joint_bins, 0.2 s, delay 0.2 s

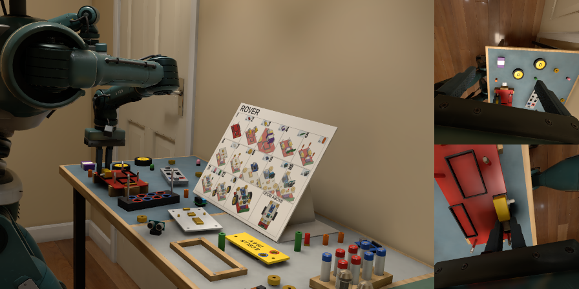R joints 86 -15 -109 87 -91 70 12, 290 159 50, -3 3 -100, -100 -2 3, 14. L joints 111 90 -88 117 -79 110 -70, 322 420 289, 1 -1 -100, 99 -16 1, 110. Torso joints 405. Base. Camera -205 -1395 471, 48 85 -20, 87 -48 5

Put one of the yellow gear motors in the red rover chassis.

128 128 128 130 128 128 130 0 128 128 128 128 128 128 128 255 128 128 128 128
